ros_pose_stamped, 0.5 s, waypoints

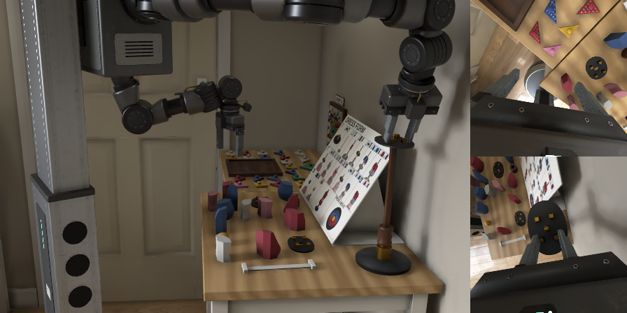R 473 -592 316, 20 37 -91, 88 -48 0, 37. L 451 74 141, 0 0 -100, 0 -100 0, 110. Base. Camera -397 -1294 556, 52 81 -26, 84 -53 1
right_pose: {position: {x: 0.4727, y: -0.5925, z: 0.3155}, orientation: {x: -0.839, y: -0.499, z: -0.186, w: 0.110}}
right_gripper: {position: 0.0367}
left_pose: {position: {x: 0.4508, y: 0.0744, z: 0.1415}, orientation: {x: 1.000, y: 0.000, z: 0.000, w: 0.001}}
left_gripper: {position: 0.1100}
base: {forward: 0.0000, left: 0.0000, turn_left: 0.000}

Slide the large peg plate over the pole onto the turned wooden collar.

right_pose: {position: {x: 0.4724, y: -0.5927, z: 0.1805}, orientation: {x: -0.839, y: -0.499, z: -0.186, w: 0.110}}
right_gripper: {position: 0.0279}
left_pose: {position: {x: 0.4509, y: 0.0745, z: 0.1415}, orientation: {x: 1.000, y: 0.000, z: 0.000, w: 0.001}}
